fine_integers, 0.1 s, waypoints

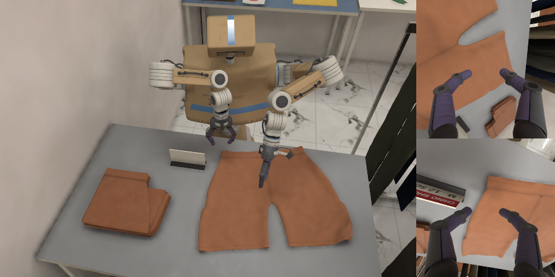R 286 -42 134, 7 0 -100, -9 100 -1, 52, tips 0 -35 146, 0 34 147. L 505 111 159, 48 -16 -86, 80 -32 51, 52, tips 0 35 146, 0 -34 146. Base. Camera 1207 -50 1177, -67 -3 -74, -1 100 -4
28569,-4193,13369,-1381,30654,-55,5171,0,-3462,14571,0,3369,14656,50479,11081,15902,22207,15083,4391,5227,0,3488,14584,0,-3400,14629,0,0,0

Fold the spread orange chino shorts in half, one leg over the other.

28122,-3958,12293,-1344,30668,2,5153,0,-3378,14569,0,3406,14661,51946,7696,14850,23932,11593,6299,5194,0,3500,14583,0,-3419,14627,-21,-76,-3
